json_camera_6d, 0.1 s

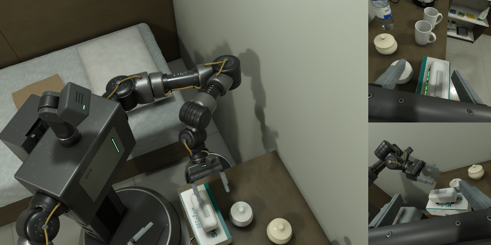R -62 351 1128, 65 -55 52, 71 69 -16, 110. L 98 241 1296, 33 94 11, -93 34 -12, 90. Camera 2243, -9 -54 -84
{"right": {"position": [-0.062, 0.351, 1.128], "rotation": [0.271, -0.477, -0.836, 0.706, 0.689, -0.165], "gripper": 0.110}, "left": {"position": [0.098, 0.241, 1.296], "rotation": [0.146, 0.066, -0.987, -0.932, 0.345, -0.115], "gripper": 0.090}}

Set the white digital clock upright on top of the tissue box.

{"right": {"position": [-0.061, 0.351, 1.128], "rotation": [0.271, -0.477, -0.836, 0.705, 0.690, -0.165], "gripper": 0.110}, "left": {"position": [0.122, 0.228, 1.292], "rotation": [0.146, 0.065, -0.987, -0.932, 0.343, -0.115], "gripper": 0.090}}
